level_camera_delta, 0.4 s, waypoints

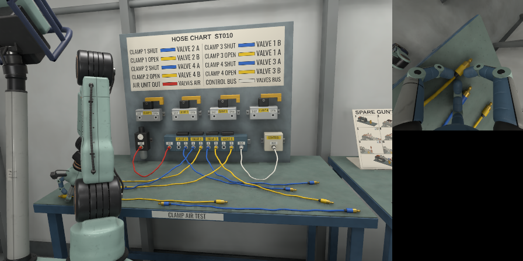R -540 457 1037, -49 86 13, -19 -25 95, 19, tips 0 -16 132, 18 10 132, -14 8 132. Base. Camera 463, -1 19 98, 100 4 0

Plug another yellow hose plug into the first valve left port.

R500508500500499499493t500505501i501501501m507496500 B500500500
